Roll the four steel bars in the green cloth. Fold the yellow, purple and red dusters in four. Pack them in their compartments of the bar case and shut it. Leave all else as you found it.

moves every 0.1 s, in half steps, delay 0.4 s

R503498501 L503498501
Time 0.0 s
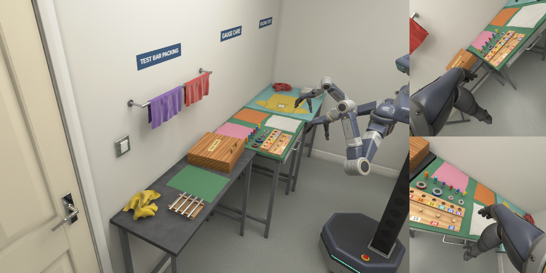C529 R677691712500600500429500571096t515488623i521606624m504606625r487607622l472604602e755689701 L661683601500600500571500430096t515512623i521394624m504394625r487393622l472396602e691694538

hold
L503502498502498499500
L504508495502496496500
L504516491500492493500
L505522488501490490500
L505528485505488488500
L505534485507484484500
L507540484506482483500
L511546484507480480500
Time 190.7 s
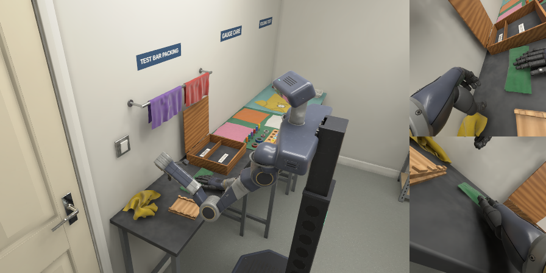C529 R510765571464590523423457548030t555604574i527644596m504654601r482646596l460623585e611731596 L458722555500598518509518402040t515480624i521426625m504426625r487425621l472423610e513716486

Rr500495504
hold
Rm500496504r500496505
hold
R501508502
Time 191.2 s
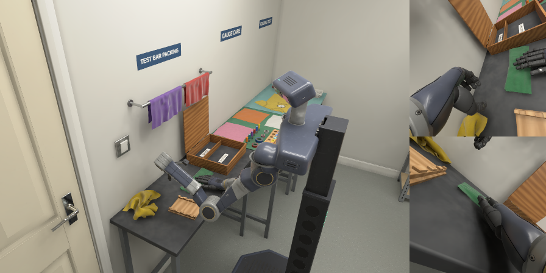C529 R510765571464590523423457548029t555604574i527643597m504654602r482645597l460623585e611731596 L458722555500598518509518402040t515480624i521426625m504426625r487425621l472423610e513716486

R499510503493500492500
R498510504
R494510506m499496505r500495505
R491512508i499497504
R489512509
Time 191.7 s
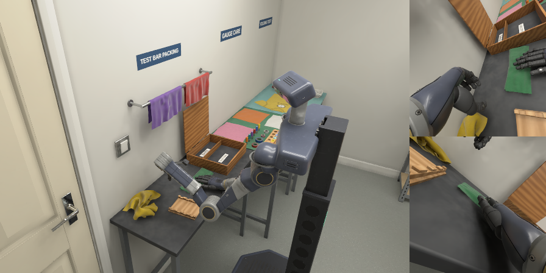C529 R510765571464590523424457548029t555604574i527643597m504653602r482645597l460623585e611731596 L458722555500598518509518402040t515480624i521426625m504426625r487425621l472423610e513716486

R489514509m500495506
R487512510i500496505m501494506
R487512510m501494507
R487512510m501494507
R487514510i501496504m501494506
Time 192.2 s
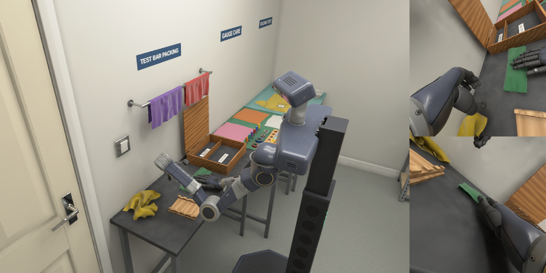C529 R506765573464591522423458548030t555604574i526644596m504655600r482645597l460623585e609731596 L458722555500598518509517402040t515480624i521426625m504426625r487425621l472423610e513716486

R486514508i501496504
R486514508i501496505
R486514508
R488512507m501493508
R488512507
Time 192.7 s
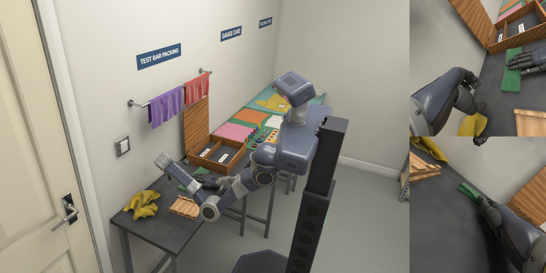C529 R503765576464590523424457548030t555604574i526644596m504654601r482645597l460623585e607731596 L459722555500598518509518402040t515480624i521426625m504426625r487425621l472423610e513716486

R488514507m501493507r501495506
R488514507i501496503
R488514507i501496503
R488512507i500494505r501495505
R488514507i501497502m501497504
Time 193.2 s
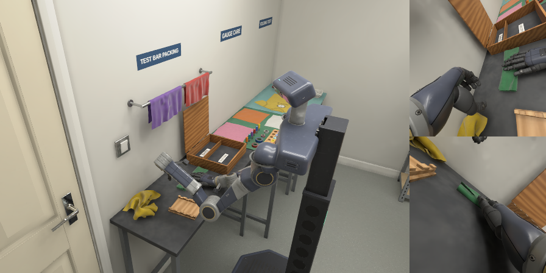C529 R498765578464590523424457548029t555604574i527644597m504653602r482645597l460623585e603729598 L459722555500598518509517402040t515480624i521426625m504426625r487425621l472423610e513716486

R486514508i501495503m501498502
R488514507495500491500i501496502m501500501r501497503
R488510507i501498500m501500500r501497503
R487510505i501499500m500501500l500500501
R486510508i500498501m500500499r501498502
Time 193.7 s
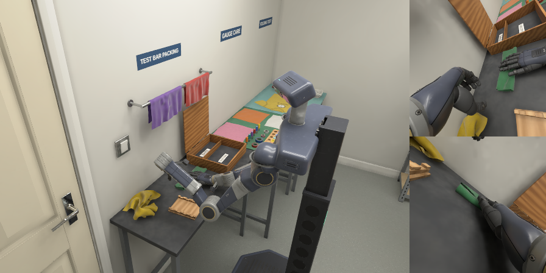C529 R494764581464590522424457548027t555604574i526643597m504649606r482643599l460623585e600728599 L459722555500598518509517402040t515480624i521426625m504426625r487425621l472423610e513716486

R488510507t500499502i499499501r501499501l500499502
R491510505i499501501m500501498
R497512502m500500499r499502498l501498503
Rr499503497l501498502
Rt501499502i500502499m500500498l500499501
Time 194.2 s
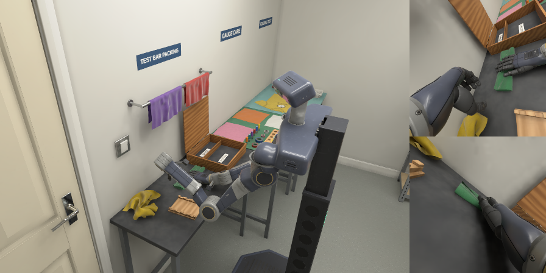C529 R490765583466591521423459549027t555605573i528641598m505653603r483642600l460624583e596727600 L459722555500598518509518402040t515480624i521426625m504426625r487425621l472423610e513716486

Rl500499501
Rm500501497
Rt501498502i500500499m500501497l500499500
Ri500501499m500501496l500499500
Rt500499502i500500499m500503494l500499500
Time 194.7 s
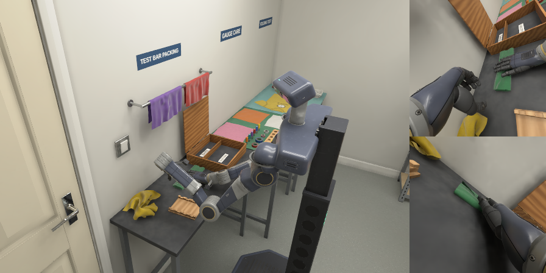C529 R488765584465591521423459549028t556604574i527642598m504653603r483644598l460624584e594726601 L459722555500598518509518402040t515480624i521426625m504426625r487425621l472423610e513716486

Rm500503495l500499500
Ri500499501m500500501l500499499
Rt500499503m500498504l500500498
Rt501498503l500501497
Rt502498503m500499501l500502496
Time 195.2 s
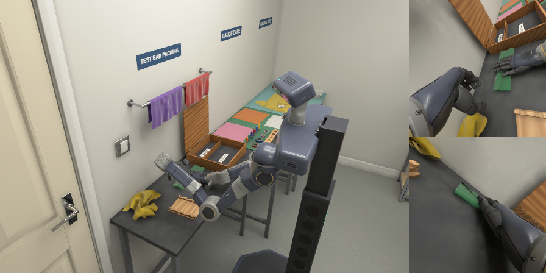C529 R488765584465591521423459549030t556604574i527644597m504654599r483644598l460624584e594726601 L459722555500598518509517402040t515480624i521426625m504426625r487425621l472423610e513716486

Rt499498503l500502495
Rt500498504l500503494
Rl499503494
R503510501t502497504l499501497
Rl500499501
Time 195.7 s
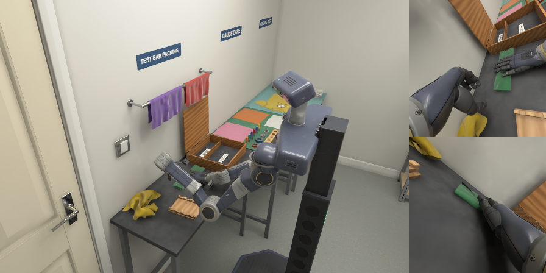C529 R488765584466592521423460549029t556604574i527643597m504653602r483644598l460625583e594726601 L458722555500598518509518402040t515480624i521426625m504426625r487425621l472423610e513716486

Rl500498502
hold
hold
hold
hold
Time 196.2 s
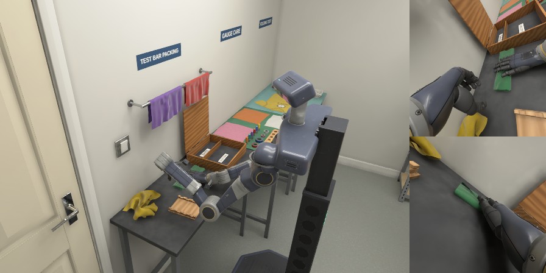C529 R488765584465592520423460549029t555604574i527643597m504653602r483644598l460625583e595726601 L458722555500598518509518402040t515480624i521426625m504426625r487425621l472423610e513716486

R503512501l500500499
R498514501l500500499
R495514503l500500499
R493514504l500500498
R492514507500498496500l500501497
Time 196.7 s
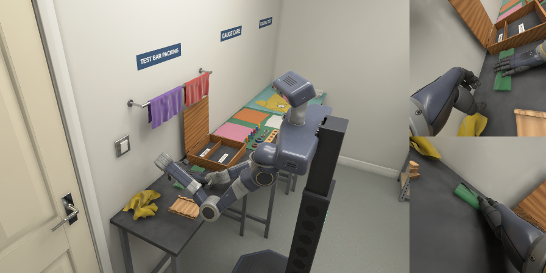C529 R488765584465592521423460549029t555604575i527643597m504653602r483644598l460624584e594726601 L459722555500598518509518402040t515480624i521426625m504426625r487425621l472423610e513716486

R491514508l499502496
R486514508t502497503l499502495
R486514508l499503494
R486514508l499503493
R488514507t502497504l500501499
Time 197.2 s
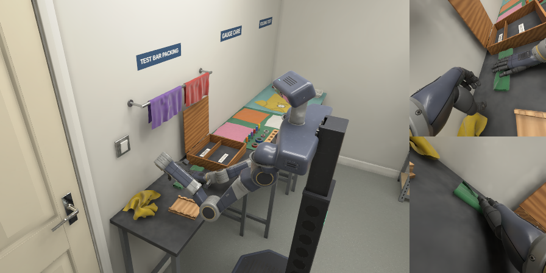C529 R486765585465591521423459549029t555604574i527643597m504653602r483644598l460624584e593725601 L459722555500598518509517402040t515480624i521426625m504426625r487425621l472423610e513716486

R488514507t503497504l500499501
R486514508l501498502
R487514510t503496504l501498502
R487514510l501498502
R487514510l500499502
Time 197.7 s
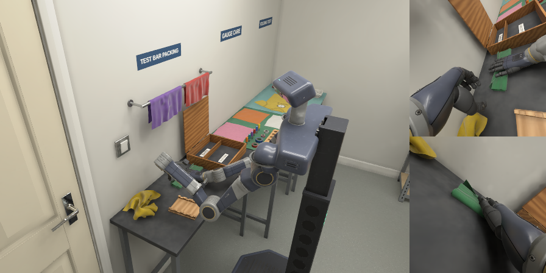C529 R481765588465591520423460549029t554605574i527643597m504653602r483644598l459626581e590724602 L459722555500598518509517402040t515480624i521426625m504426625r487425621l472423610e513716486

R488512507
R488512507t504496504
R486514508t505496504
R486512508t503496504
R488512507
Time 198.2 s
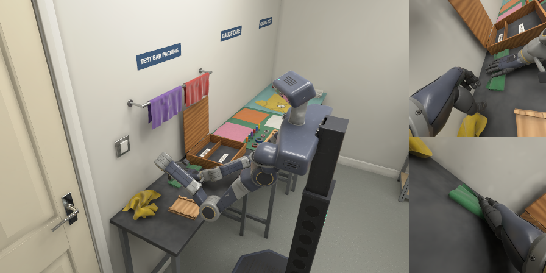C529 R477765590465591520423460549029t555604574i527643597m504653602r483644598l460623585e586722603 L459722555500598518509517402040t515480624i521426625m504426625r487425621l472423610e513716486

R488514507501500495500
R488514507
R488512507t502497504
R488512507
R488514507t501497504
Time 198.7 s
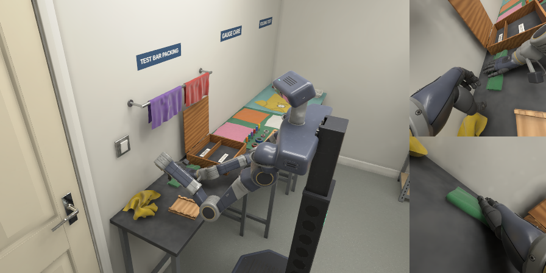C529 R472765593465592520423460549030t555603574i527643597m504653602r483644598l460623585e583720603 L459722555500598518509517402040t515480624i521426625m504426625r487425621l472423610e513716486

R491514505t500498503
R497512502t499498503
R499512503t498498503
Rt497499503
Rt500499503
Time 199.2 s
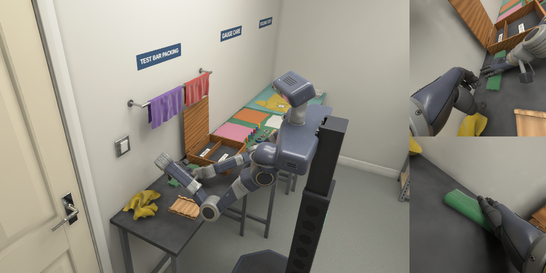C529 R468765595465592519422460549030t555603575i527643597m504653602r483644598l460623585e579718603 L459722555500598518509518402040t515480624i521426625m504426625r487425621l472423610e513716486

hold
Rt500498503
Rt497499503
Rt496499503
Rt499499503
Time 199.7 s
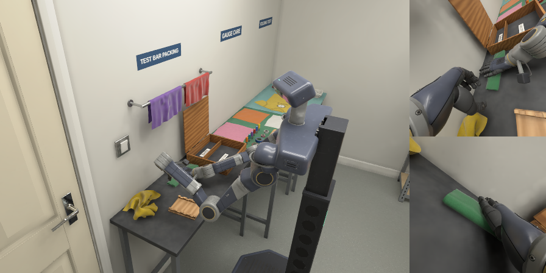C529 R467765596466592520422460549029t553604575i527643597m504653602r483644598l460623585e578717603 L458722555500598518509518402040t515480624i521426625m504426625r487425621l472423610e513716486

Rt499499503
hold
Rt498499502
Rt500498502
hold
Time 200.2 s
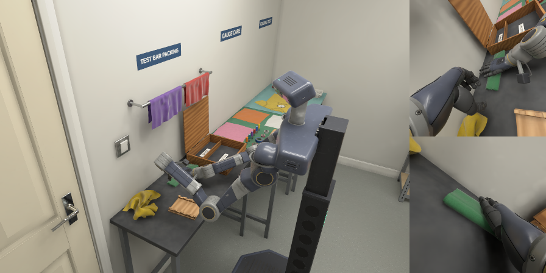C529 R467765595466592520422461549028t551605575i527643597m504653602r483644598l460623585e578717603 L459722555500598518509518402040t515480624i521426625m504426625r487425621l472423610e513716486

Rt499499503
Rt497500503
Rt499499503
Rt500498502
hold
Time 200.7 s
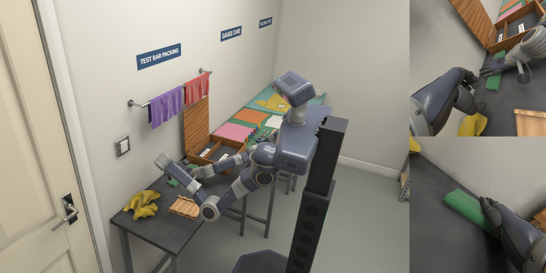C529 R467765596466592520422461549028t550605574i527643597m504653602r483644598l460623585e578717603 L459722555500598518509518402040t515480624i521426625m504426625r487425621l472423610e513716486

Rt502498502
Rt501498503
Rt502498503
Rt499499503
Rt502498502
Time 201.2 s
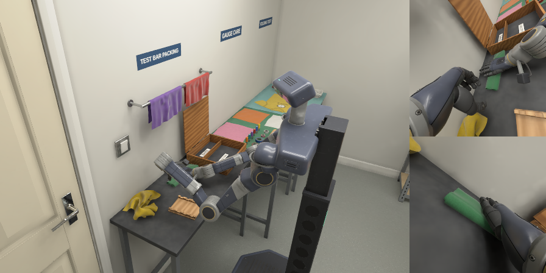C529 R467765596466592520422461549028t549606574i527643597m504653602r483644598l460623585e578717603 L459722555500598518509518402040t515480624i521426625m504426625r487425621l472423610e513716486

Rt500499502
Rt502498502
hold
Rt500498503
hold
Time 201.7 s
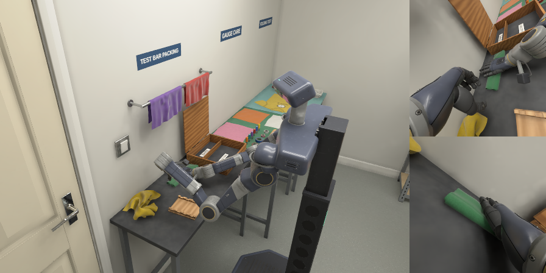C529 R467765596466592520422461549028t550606574i527643597m504653602r483644598l460623585e578717603 L459722555500598518509518402040t515480624i521426625m504426625r487425621l472423610e513716486

Rt502498502
Rt500499502
Rt501498502
R503508498
R503498498503500498500t499499503
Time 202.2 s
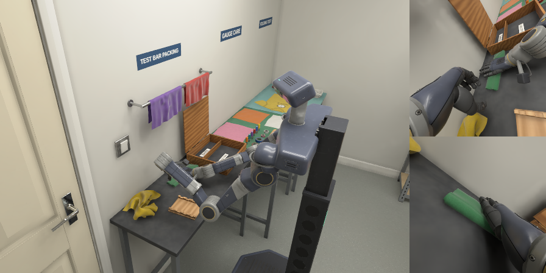C529 R467765596466592520422461549028t550605574i527643597m504653602r483644598l460623585e578717603 L459722555500598518509518402040t515480624i521426625m504426625r487425621l472423610e513716486

R505484497505500497500
R510466497t500499502
R515450494501498497500t502499500
R526446489500496496500t504500499
R536446486499494494500t505500498e517500518
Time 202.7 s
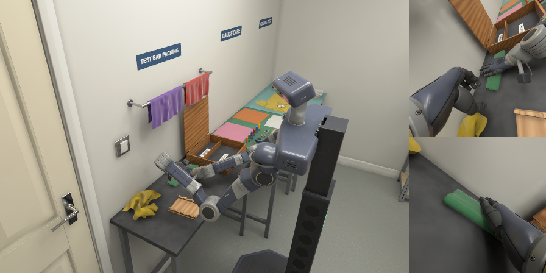C529 R468764595467592521422461549029t550605576i527643597m504653602r483644598l460623585e578717603 L458722556500598517509517402040t515480624i521426625m504426625r487425621l472423610e513716486

R539450484496496493500t504500498e517500518
R542454485496500493500e514500512
R544458484496500493500e512502509
R546460484496500493500e513502506
R551462484495500491500e513504506
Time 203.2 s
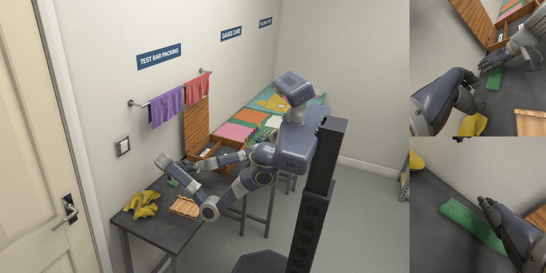C529 R475751592470594519419465546029t555604575i527643597m504653602r483644598l460623585e583718607 L458722555500598518509518402040t515480624i521426625m504426625r487425621l472423610e513716486

R554462485495500491500e514504504
R555466484495500491500e515506503
R558470484496500493500e515506503
R558476484498500492500e516508500
R553480487498500492500e515506498
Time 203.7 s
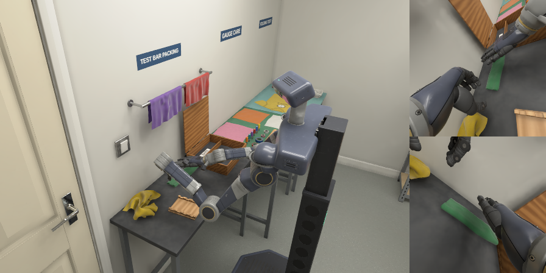C529 R487741588476596515417472548029t555604574i527643597m504653602r483644598l460623585e586719609 L458722555500598518509517402040t515480624i521426625m504426625r487425621l472423610e513716486

R544486488497500495500e512506497
R534490491497502495500e511506498
R520494495e503502498
hold
hold
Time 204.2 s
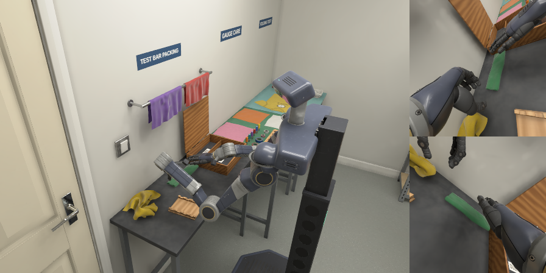C529 R503734584482598512415479549029t555604574i527643597m504653602r483644598l460623585e592721609 L458722556500598518509518402040t515480624i521426625m504426625r487425621l472423610e513716486

hold
hold
Rt511492504i499496505m500498502
Rt523467521i497485515m500487512r501495505l501499501
Rt514438538i496476520m500475518r502483515l504494507
Rt479415545i495469520m500466517r503476518l508488512
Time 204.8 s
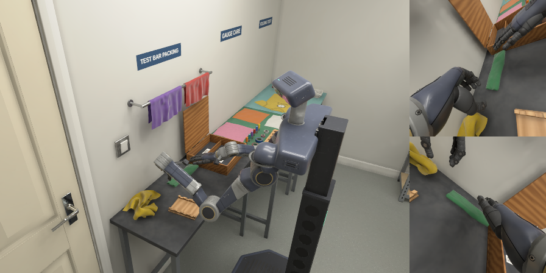C529 R505734583484598511415481549029t555604574i527643597m504653602r483644598l460623585e593722608 L458722556500598517509517402040t515480624i521426625m504426625r487425621l472423610e513716486

Rt441415530m500471512r504472516l509486513
Rt450444512i498487507m500481506r503481510l507491508
Rt468471498m500489502r502487505
Rt488490497l502496503
Rt493497499i500498501m500496500r500496500l501497502 L502498499
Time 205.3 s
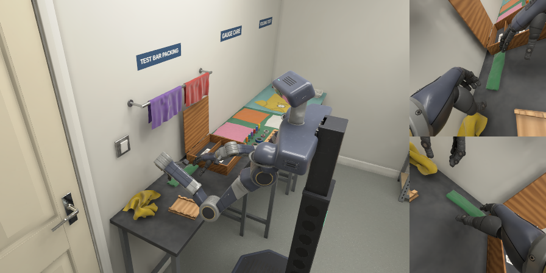C529 R505734583484598511415481549073t562530620i522614620m504622622r485624614l466615595e593722608 L458722556500598518509517402040t515480624i521426625m504426625r487425621l472423610e513716486

R498498497500498500500r500498500 L500498493498498501500
R493494492500496500500t499502501i500498501m500496500r500497500l500498501 L496496486498496501500
R491492489500494500500m500497500 L492494479500492500500
R487490487500494500500t500503501i500495501m500496500r500496500l500498501 L491494473500490500500
R485488483500494500500t500505501i500498500m500499500r500497500l501497502 L491494468498490501500e499500482
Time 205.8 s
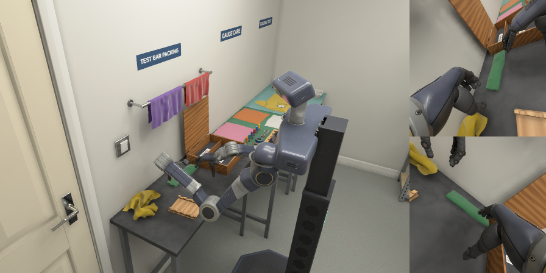C529 R505734583484598511415481549096t516488623i521605624m504606625r488606621l472604602e593722608 L458722555500598517509517402040t515480624i521426625m504426625r487425621l472423610e513716486

R484488481499492498500t500516503i500494501m500496500r500495500l501496502 L490494467497490499500
R484488481497492499500t500504500i500502499m500496500l500499500 L487494466497488499500
R484488481498492501500t500501499m500495500r500495500l500499501 L487494466497488499500
R483488482500492500500t500498498m500495500l500499501 L489492465497488499500
R482488481500492500500t500502499i501501498m500495500r500495500l500494503 L489492465498488501500
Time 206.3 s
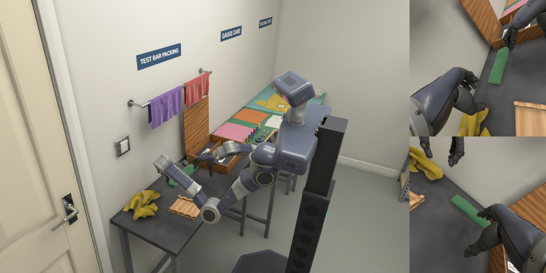C529 R501731580484598510412481544090t515494625i520597627m504602625r488601621l472601604e589720608 L456721549498599516517516403040t515480624i521426625m504426625r487425621l472423610e513716483

R482488481499492498500t500503500i501498498m500495500 L489494465498488501500
R484488481499492498500t500505500i500496498m500495500r500495500l500497501 L487494466497488499500
R484488481498492501500t500505500i500504499m500499500l500498501 L487492466497488499500
R483488482498492501500t500517500i500498501m500495500r500496500l500497501e479484503 L489492465497488499500
R485488483499492498500t500504500i500495500r500496500l500495502 L490492467497488499500
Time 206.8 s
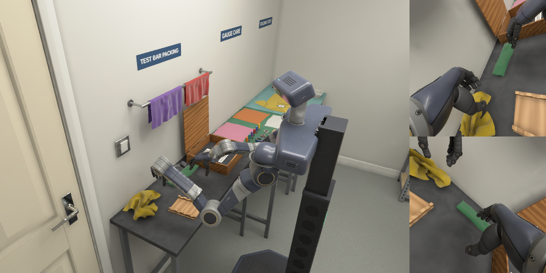C529 R496728574484598508409482538079t515500624i521595627m504594625r488594621l472596607e582716608 L451719539496599514528514405040t515480624i521426625m504426625r487425621l472423610e514716480

R485486483500492500500t500503500i500491500m500495500r500495500l500493501 L488492468498488501500
R483488482500492500500t500499500i500496500m500499500r499497500l500496501 L487492466498488501500
R483488480497490499500t500511499i500500501m500497500r499498500 L489494465497488499500
R483488482497492499500t500502500i500498500m500497500r500497500l500497500 L489492465497488499500
R484488484500492500500t500503500i500493499m500495500r500495500l501495500 L487492466497490499500
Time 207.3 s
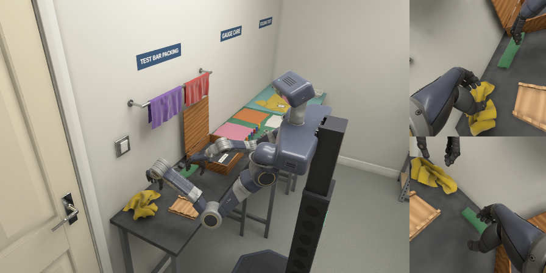C529 R491726569485599506406484531062t515511624i521589626m504587625r488588621l472590609e576712608 L448718529496599511539512409040t515480624i521426625m504426625r487425621l472423610e513716477

R485488483500492500500m499495500r500495500 L488492468498490501500
R484486481498492501500t500503500i500491499m499495500r500495500l500496500 L488492468498488501500
R485488483500492500500i500495500m500495500r500495500l500496500 L489494469497488499500
R487490487499494498500t500503500i500495500m500495500r500495500l500496500 L491494473499490498500
R489492490499496498500t500506499i500497500m500498500l500497500 L494494478500492500500
